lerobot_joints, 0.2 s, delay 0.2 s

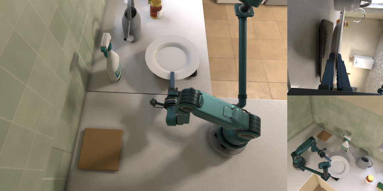R joints 12 61 129 -102 84 -80, 230 -272 60, -2 -99 -14, 0 -14 99, 5. Camera 316 175 793, 5 -42 -91, -100 -6 -3
{"j1.pos": 12.3, "j2.pos": 61.3, "j3.pos": 128.5, "j4.pos": -102.1, "j5.pos": 84.0, "j6.pos": -80.3, "grip.pos": 7}

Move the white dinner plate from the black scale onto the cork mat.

{"j1.pos": -9.3, "j2.pos": 58.2, "j3.pos": 137.5, "j4.pos": -90.1, "j5.pos": 82.9, "j6.pos": -74.5, "grip.pos": 0}
